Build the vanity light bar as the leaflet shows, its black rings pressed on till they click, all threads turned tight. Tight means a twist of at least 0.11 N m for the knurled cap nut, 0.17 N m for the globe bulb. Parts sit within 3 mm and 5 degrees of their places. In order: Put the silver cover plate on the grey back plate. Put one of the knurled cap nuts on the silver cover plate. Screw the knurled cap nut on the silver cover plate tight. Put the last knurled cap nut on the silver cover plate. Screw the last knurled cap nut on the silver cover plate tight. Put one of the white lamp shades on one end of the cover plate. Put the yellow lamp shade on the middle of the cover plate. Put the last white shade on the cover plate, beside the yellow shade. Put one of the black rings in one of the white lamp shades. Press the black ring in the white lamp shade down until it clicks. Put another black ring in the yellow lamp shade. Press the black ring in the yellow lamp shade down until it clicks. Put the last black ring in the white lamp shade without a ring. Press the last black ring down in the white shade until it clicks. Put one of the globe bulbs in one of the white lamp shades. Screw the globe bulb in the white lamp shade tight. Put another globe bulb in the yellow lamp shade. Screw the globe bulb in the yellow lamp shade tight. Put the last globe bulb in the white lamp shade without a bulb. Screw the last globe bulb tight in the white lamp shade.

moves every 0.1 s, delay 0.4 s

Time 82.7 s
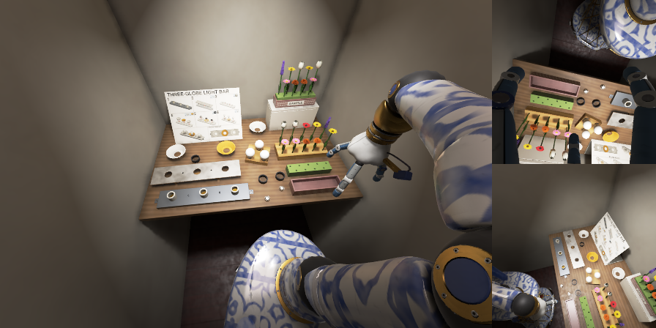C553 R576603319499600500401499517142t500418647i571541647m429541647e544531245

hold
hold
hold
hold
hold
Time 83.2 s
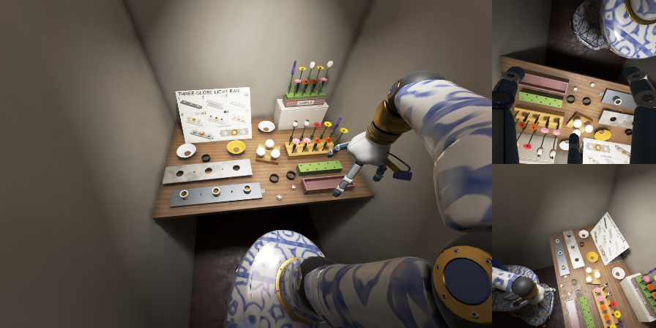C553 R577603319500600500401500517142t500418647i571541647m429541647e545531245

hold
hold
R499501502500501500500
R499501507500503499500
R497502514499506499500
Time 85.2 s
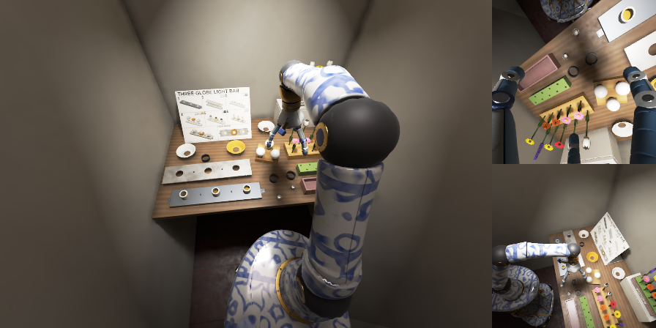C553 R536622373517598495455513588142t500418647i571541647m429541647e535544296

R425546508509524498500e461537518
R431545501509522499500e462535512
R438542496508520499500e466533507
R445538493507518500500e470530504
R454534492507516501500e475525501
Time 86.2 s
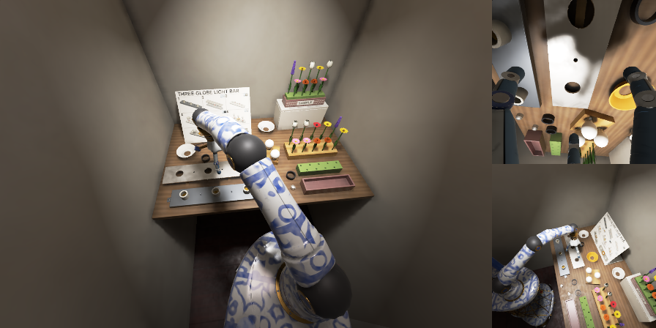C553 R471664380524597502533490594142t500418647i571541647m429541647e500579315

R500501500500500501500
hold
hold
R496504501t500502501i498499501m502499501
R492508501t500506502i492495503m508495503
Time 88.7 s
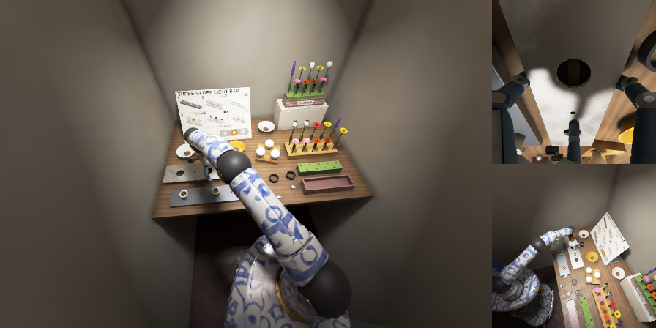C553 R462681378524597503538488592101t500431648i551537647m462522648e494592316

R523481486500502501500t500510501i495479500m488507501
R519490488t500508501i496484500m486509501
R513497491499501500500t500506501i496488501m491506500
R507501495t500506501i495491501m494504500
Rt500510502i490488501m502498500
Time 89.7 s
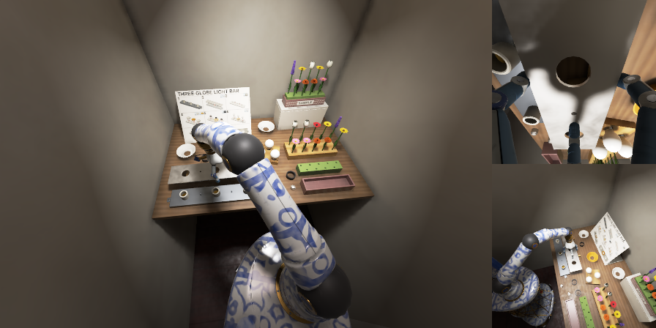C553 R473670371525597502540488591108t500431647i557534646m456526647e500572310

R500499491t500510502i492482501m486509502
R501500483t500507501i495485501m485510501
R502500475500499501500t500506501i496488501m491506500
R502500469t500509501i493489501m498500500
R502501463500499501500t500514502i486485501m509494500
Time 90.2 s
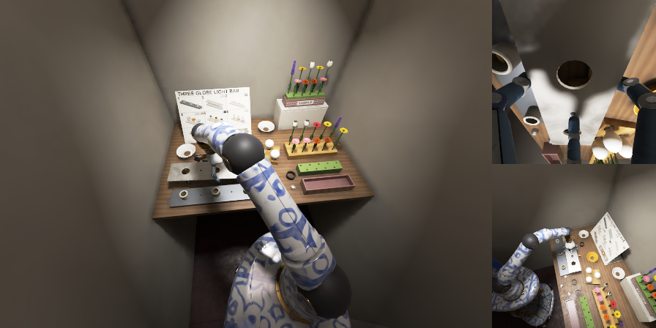C553 R473670370524597502540488591101t500432646i554536646m463522647e500572310

R502502463499499501500t500520501i477481499m516490498
R502503466499499501500t500520501m515491498
R501505474t500520501i477479499m507496499
R501507482t500518501i483478500m502498500
R501506489t500513501i490480500m494504501
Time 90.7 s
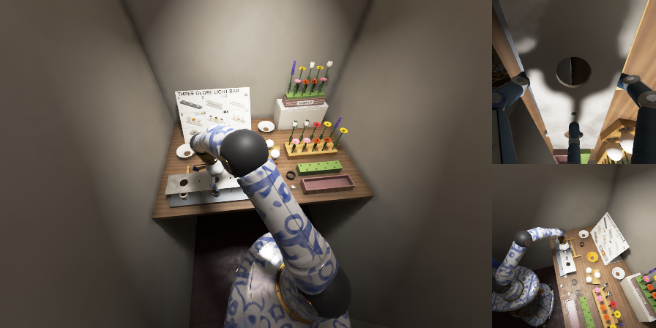C553 R475671354524597503539488591105t500431647i556534646m459524647e501561301

R500503495500499501500t500509501i493483501m489507501
Rt500507501i495487501m487508501
Rt500507501i496490501
Rt500506501i496493501m494503500
Rt499510502i490490501m505497500
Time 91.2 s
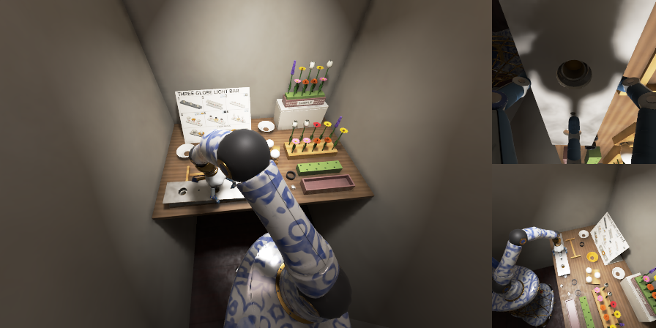C553 R475674345524597503538488592103t500431646i555535646m462522647e501558297

R501500501499501501500t499515502i482486501m516490499
R502502501t499519501i477483500m520488497
R501504501500500501500t499519501i477482500m514491498
R500505499t499518501i480480500m502499500
R500505499t499513501i488481500m490506502
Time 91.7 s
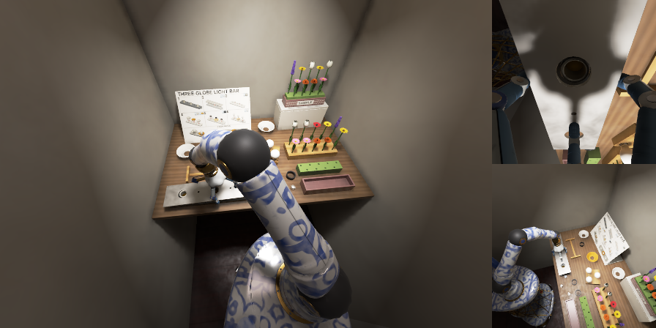C553 R475674345523597503538488592107t500431647i557535646m458525647e501559298

R500506500t499509501i493482501m486509502
R500507500t499507501i496485501m484510502
R500500500500500501500t499506501i498488501
Rt499505501i499490501
Rt499506501m497501500
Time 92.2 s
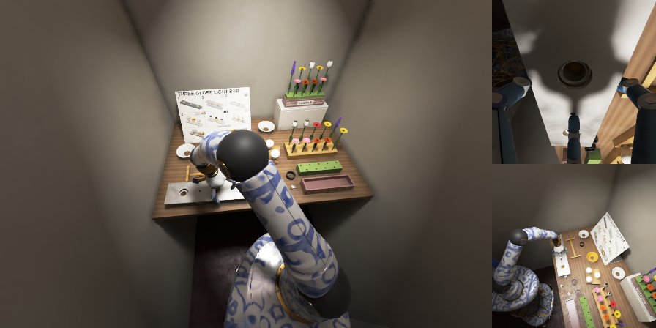C552 R475675346524597503538488592100t500432646i553537647m464521646e500560298

Rt499506501
R500499500t499506501i494492500
hold
R500499500499500502500t499509501i490490501m503498500
R500501500498500503500t499516502i483486501m511494500
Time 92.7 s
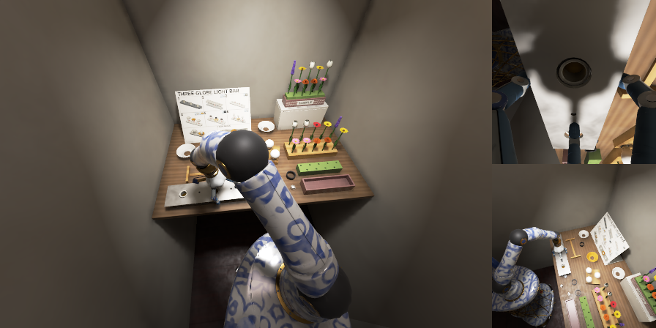C553 R475675345524597503538488592112t500430646i558534647m452528647e500559298

R501502499497500503500t499520501i477482500m517491499
R501503499498500503500t499520501i477482499m513493499
R501503500t499520501i479479500m505497500
R500504500t500516501i482478500m497501501
R500505499t500512501i489480501m491505501
R500505499t500509501i492484501m487508501
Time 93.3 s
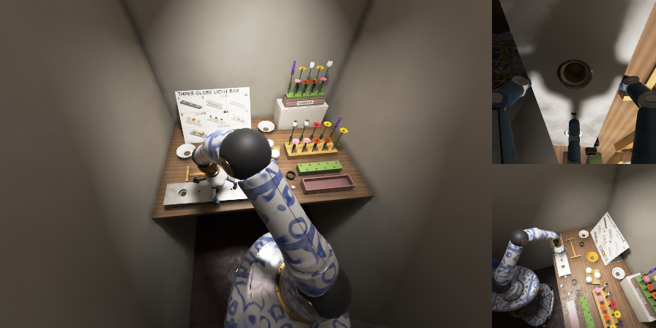C553 R476676345521598500538492592099t500433647i554535646m465521647e502559299

R500504500t500507501i494487501m488508500
R500503500t500506501i495491501m494503500
R500504500t500511502i490487501m503498500
R500504500t500517501i483483500m514491499
R500504500t500520501i478481500m517489498
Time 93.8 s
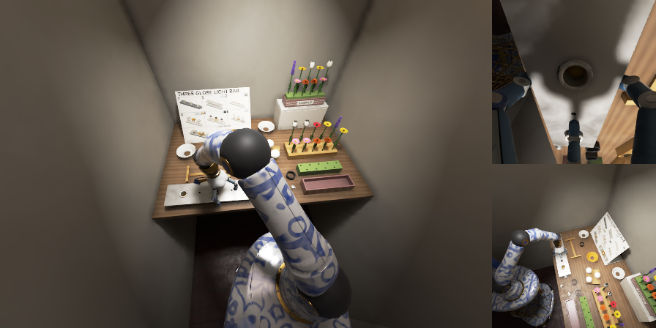C553 R475679345520598500538492592109t500431646i556534646m454527648e501561300

R500504500m512492499
R500504499i479479500m503499500
R500504499t500516501i483480500m498502501
R500505500t500513501i487481500m495504501
R500505500t500509501i491484501m491506501
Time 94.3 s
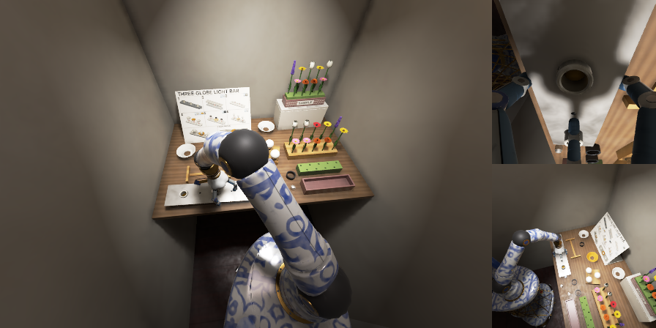C553 R475681345520598500538492592101t500432647i555535646m463521646e500562301

R500505500t500507501i493487501m488508501
R500505500t500505501i495489501m489507501
R500505500t500507501i493489501m496503501
Rt500513501i487486500m508495500
Rt500519502i479481500m519489499
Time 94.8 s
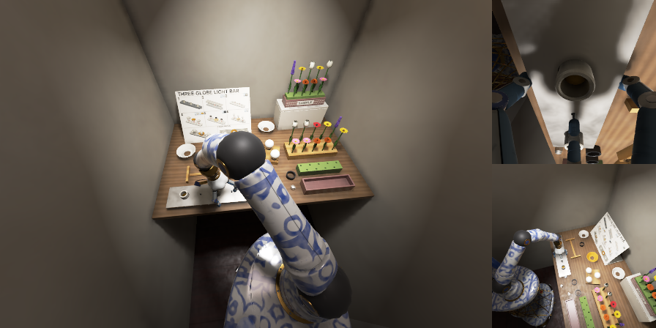C553 R475683345522598500538492592107t500431647i556535646m457526647e499563302

R500500500500500501500t500519501i478481499m520488498
hold
Rt500519501m512492499
Ri478480499m507495500
hold
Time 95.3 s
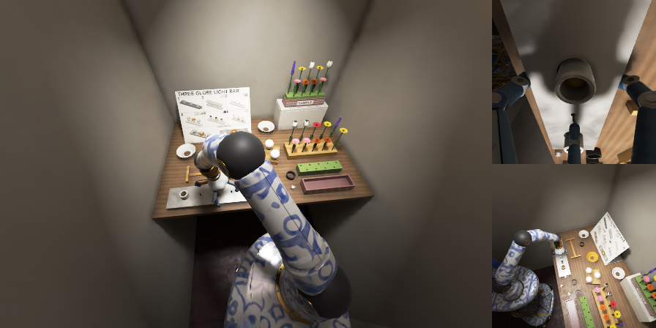C552 R475683345522598499538492592107t500432647i556534646m456526647e499564302

hold
R500500500500500501500t500518501i480478499m505497501
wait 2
Ri481477499
R500500500500500501500
hold
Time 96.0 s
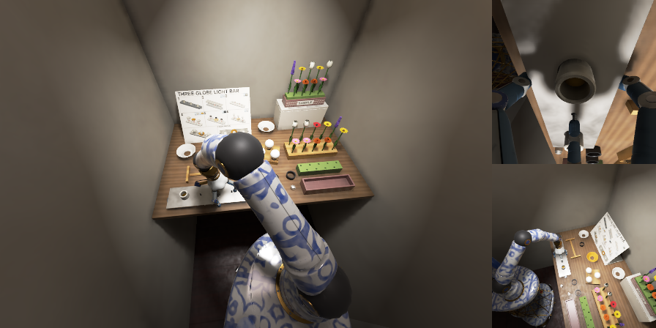C553 R475683345524597499538492592103t500432647i555535646m460524646e498564302

Ri482476499m504498500
hold
R500501500500500501500t500514501i483483500m503499500
Rt500506501i494493501m501500500
Rt500499500i500501500m499500500
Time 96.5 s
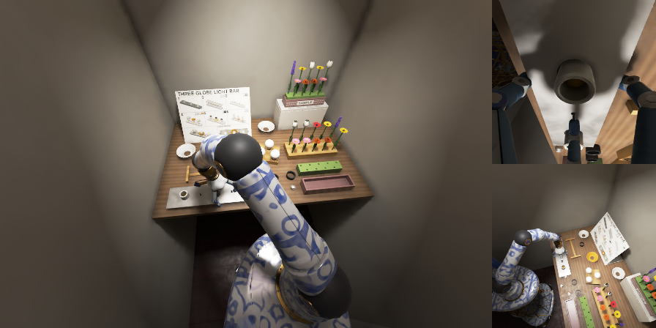C553 R475683345524597499538492592103t500432647i556534646m461523647e498565302

Rt500499500i501501500m499501500
Rt500499500i501500500m498501500
Rt500498500i502500500m497502500
Rt500496500i504501500m493504500
Rt500493500i510503501m484509500
Rt500491500i513505500m476513500
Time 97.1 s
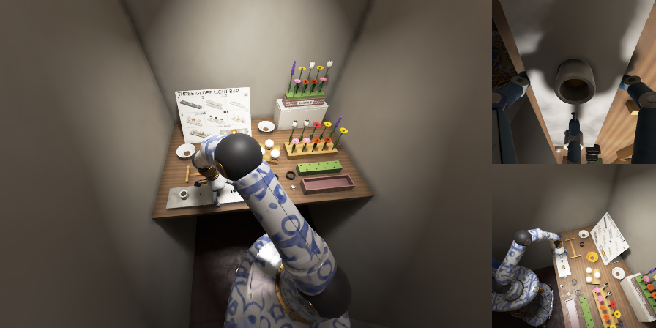C553 R475683345524597499538492592106t500430646i557536646m461523647e498565302

Rt500495500m480511500
Rt500499500i503501500
Rt500503500i498499500
Ri496498500
Ri496498500
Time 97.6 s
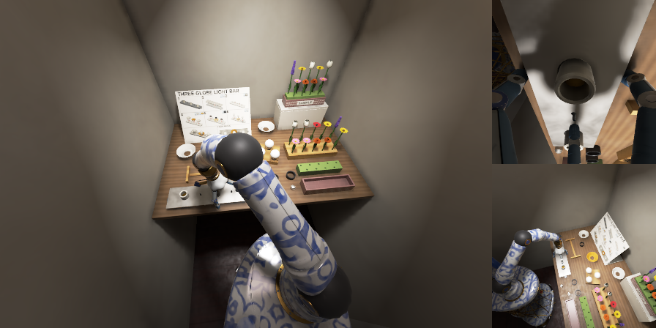C553 R475683345524597499538492592136t500421646i569541646m441534648e498565302

hold
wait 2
R501492499501500503500
R502483499502500504500t500503500i498498500m501499499
R504479499501499503500t500508500i493495500m506496499
R507482499500497501500t500512500i490494500m510494500
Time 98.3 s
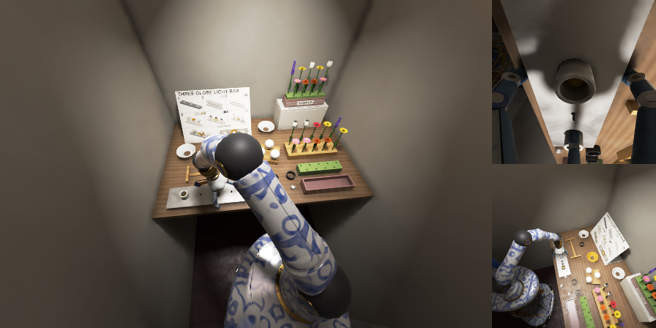C553 R475683345524597499538492592137t500423646i566539647m434538647e498565302

R516486498500496502500t500510500i490494500m510494500
R526489497500494503500t500507500i490494500m511494500
R537492497500492503500t500505500i490494500m510494500
R543495496500490503500t500505500i490494500m510494500
R548498495500489504500t500506500i490494500m511494500
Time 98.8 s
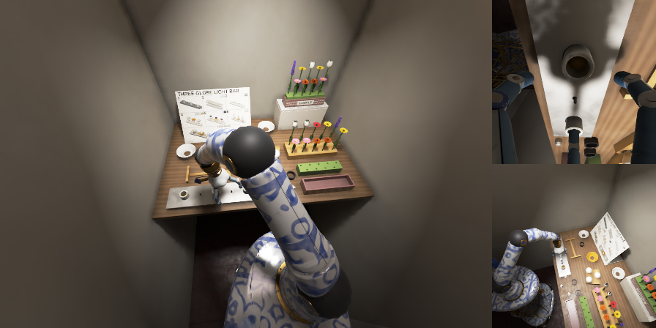C553 R479674345519598501535492593116t500434646i557533647m443533647e505556298

R551499495499489505500t500508500i490494500m511494500
R552501496499489504500t500509500i490494500m510494500
R551502496499489504500t500509500i489494500m510494500
R551503495499489504500t500508500i489494500m510494500
R551504495498488504500t500510500i489494500m511494500
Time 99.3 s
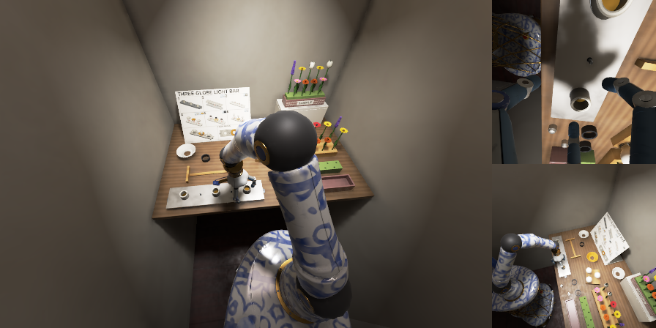C552 R501671343511599504519494598086t500443646i542524647m458524647e521546295

R549506495498489504500t500512500i489494500m511494500
R545507496498490504500t500512500i495497500m505498500
R538507497499491503500t500512500i496498500m504497500
R531508498499492502500t500512500i498499500
R521510498499495501500t500502499i493496498m507496498
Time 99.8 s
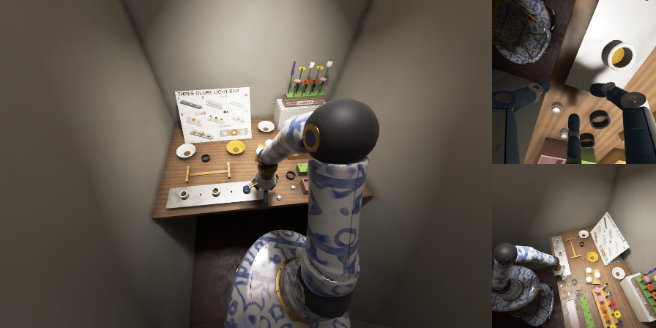C553 R527672341501600503499497600053t500458647i527515647m473516647e539542295

R513510499499497501500t500501500i499499500m501500500
Rt500502500i498499500m502499500
R502503500500499500500t500509498i493496497m507496497
R500501500t500501500i502501500m499501500
Rt500500501
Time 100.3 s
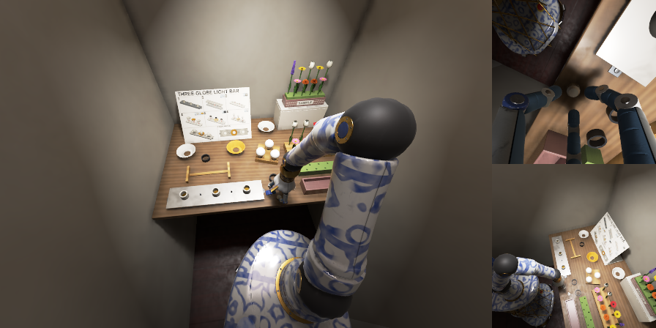C553 R541676340497600502487498599035t500470646i520512646m479512646e550544297

R500501500i505503502m495503502
R499505501499500499500
R499509502499500498500
R499512503499500498500
R500514502499500498500
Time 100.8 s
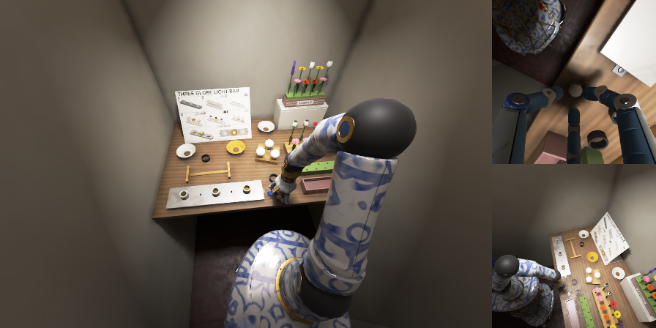C553 R541677340497600502486498599035t500473647i522512646m479513646e550544298

R500515501
R500515500500500499500
R500512500
R500509500t500504500i497498500m502498500
R500505500t500506500i495497500m504497500
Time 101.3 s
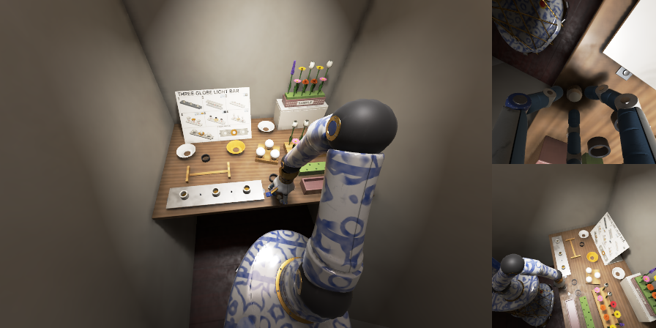C553 R541683341500600500486500599036t500474647i522513647m478513647e548548303

hold
Rt500506500i495497500m505498500
R500502501t500506500i495497500m505498500
Rt500506500i495497500m505498500
Rt500506500i497499500m505497500
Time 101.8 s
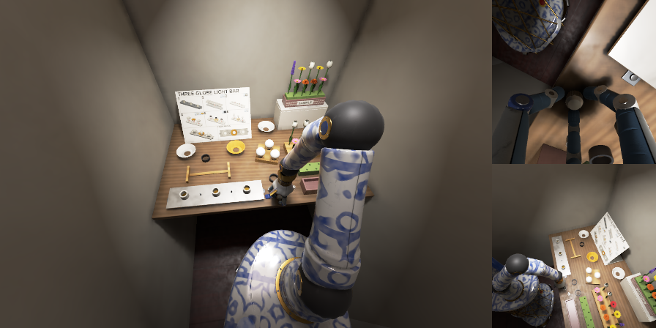C552 R541686341500600500486500599030t500477647i520511647m480511647e547550306

R500502500t500504498i495498498m504497498
R500502500t500508495i490495494m510494494
Rt500512493i484491490m515491490
Rm516491491
Ri485492492
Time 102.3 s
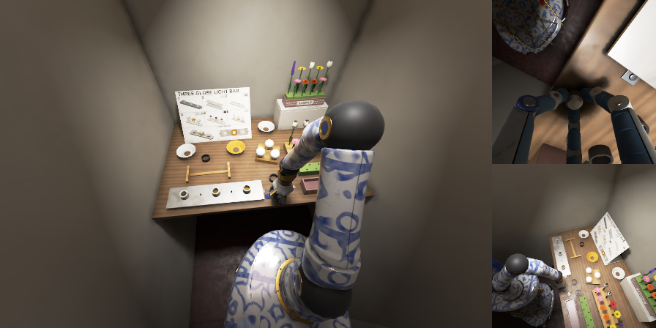C552 R541685341500600500486500599020t500483648i516509648m484510648e547550306

hold
hold
R499493500500496500500
R497485500500491500500
R490482501500479500500
R481483501500466500500
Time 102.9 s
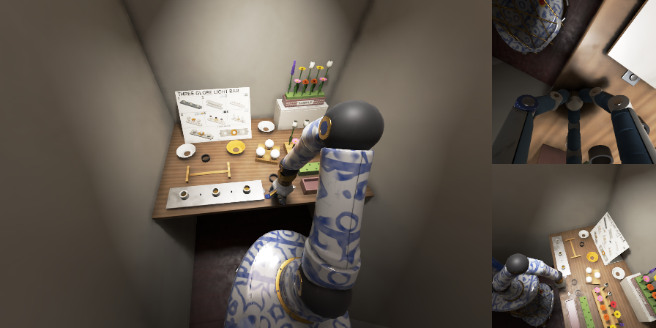C553 R541686341500600500486500599018t500483646i515508646m485509646e547550306

R472485503500456500500
R466486503500452499500
R464488504499450499500
R463490504499449500500
R463491504499449500500
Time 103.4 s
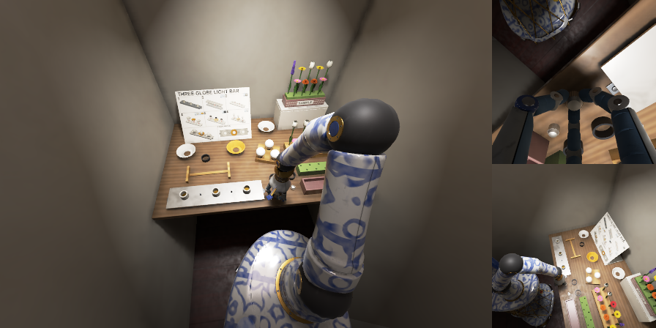C553 R534677342500600500444500583018t500483646i515508646m485509646e548546300

R462492504500449500500
R462493504500449500500i485494492
R462495504499449500500
R462496504499449500500
R461498504500449500500
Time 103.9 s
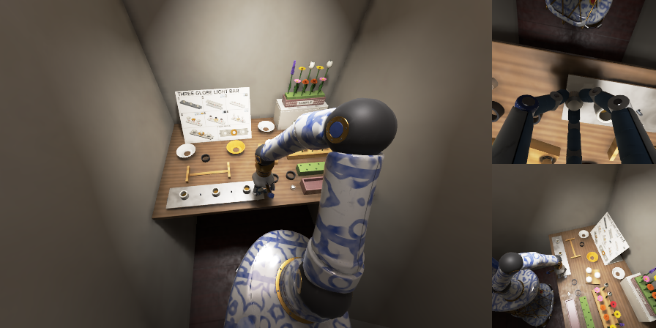C552 R514671343501600500400501506018t500483646i515508646m485509646e546546301

R462501503500449500500
R463504503500450500500
R467509503500454500500
R474514503500460500500
R484515501500470501500
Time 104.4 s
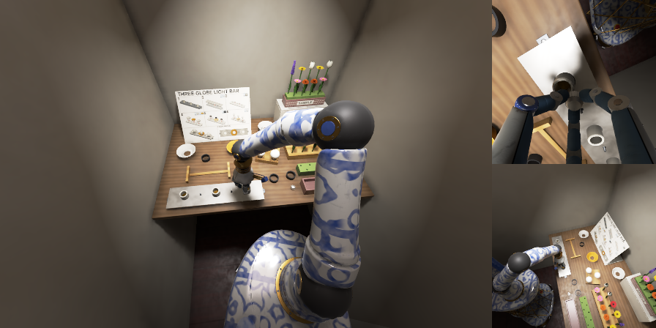C552 R495669345501600500435501424018t500484646i515508646m485509646e544553309

R493513501500479501500
R498508500500489500500
hold
hold
hold
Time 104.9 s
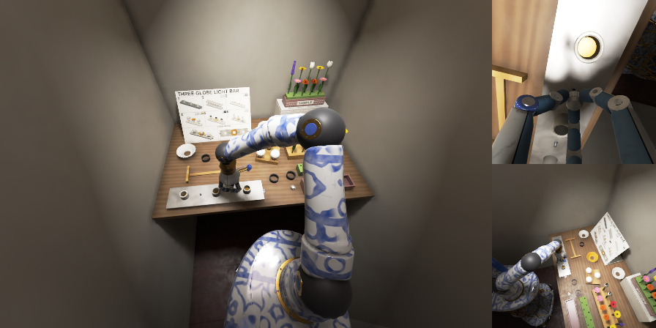C553 R483674346500600500493500400018t500484646i515508646m484509646e541562318

hold
hold
R500502500
hold
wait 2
R501501500
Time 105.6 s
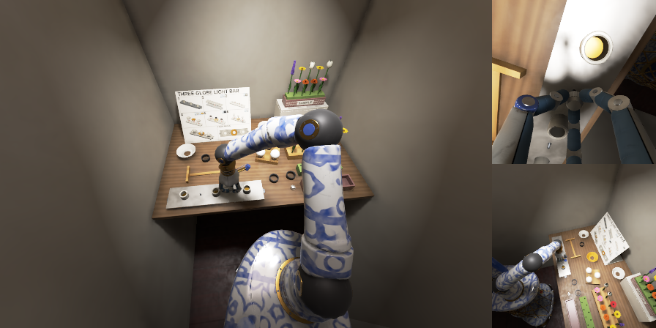C553 R483675346501600500496500400018t500484646i515508646m484509646e541562318

R501502501
R501503501
R500505501
R500507501500504501500
R500506500500511501500
R500504500500525500500i485494493m517492491
R500503500500541500500
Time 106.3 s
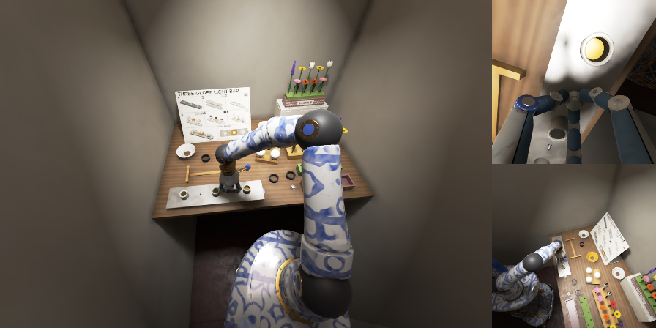C553 R483676347501600500496500400018t500484646i515508646m484509646e541563319

R500502500501551500500
R501502500501555500500
R501502499500555501500
R500502500500555501500
R500502500500555501500
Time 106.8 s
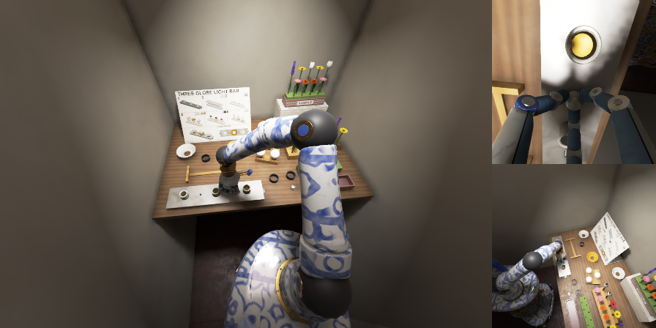C553 R483678347500600500454500411018t500484646i515509646m485509646e536561317

R500502499501556500500
R500502500501556500500
R500502500500555500500
R500502500500555501500t500510496m516490491
R500502500500555501500
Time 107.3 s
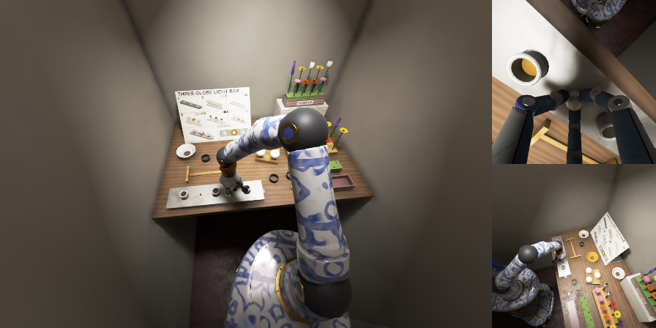C553 R483679347500600500401500490018t500484646i515508646m485510646e528557312

R500502500500556500500
R500502500500556500500
R500502500501555500500
R500502500501555500500i483495492
R500503500500555501500
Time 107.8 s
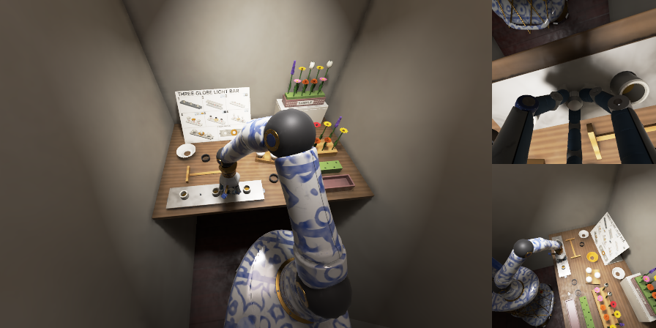C552 R483679346500600500437500578018t500484646i515508646m485510646e520555307

R501502501500555501500
R501502501500555500500
R501503500500556500500
R501502500501556500500
R501503500501555500500
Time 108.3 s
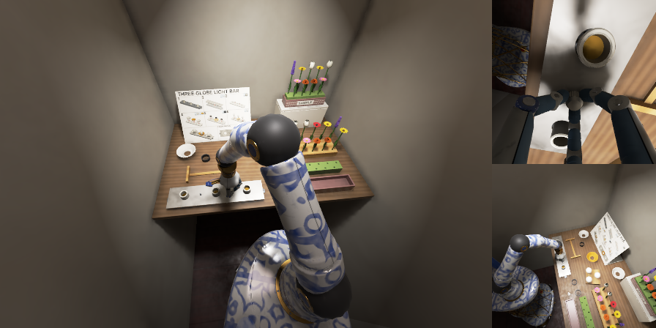C552 R483679346500600500531500595018t500484646i515508646m485509646e512555302

R501503500500555500500
R501502500500555500500
R501502500500543500500
R501502500500522500500
hold
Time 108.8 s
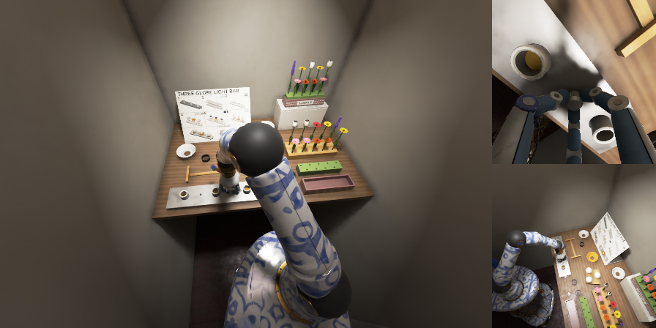C552 R483680347500600500597500525018t500484646i515508646m485509646e504556297

R501502500500501500500
hold
hold
R500501499500507500500t500505498i492497497m509495496
R500500499500512500500t500501500i499500500m501500500
